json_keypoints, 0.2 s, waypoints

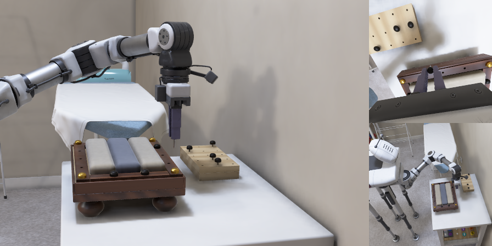R 709 -103 128, 1 0 -100, 0 -100 0, 15. Base. Camera 464 -1185 384, 24 95 -20, 97 -24 2
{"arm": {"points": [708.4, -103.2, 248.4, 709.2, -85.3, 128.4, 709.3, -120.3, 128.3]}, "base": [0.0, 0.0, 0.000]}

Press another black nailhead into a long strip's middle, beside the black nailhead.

{"arm": {"points": [682.4, -127.2, 253.4, 682.5, -117.0, 133.4, 682.6, -137.4, 133.4]}}
